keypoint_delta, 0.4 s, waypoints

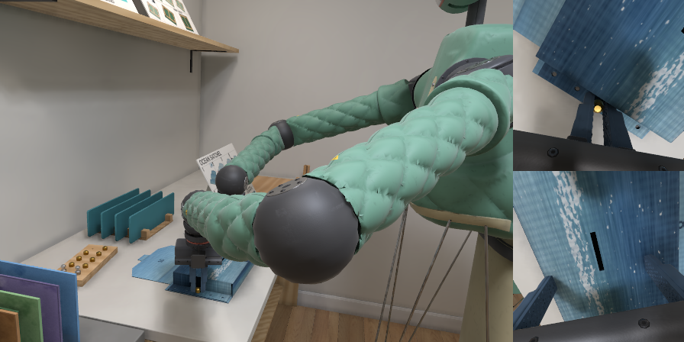R -58 466 1022, -2 100 0, -96 -2 27, 109. L -118 496 883, -1 100 9, 99 0 10, 13. Base. Camera 517, 1 22 98, 100 -5 0

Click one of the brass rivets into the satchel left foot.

R501505500500503499491497502 L499496500489500499513500501 B500500500
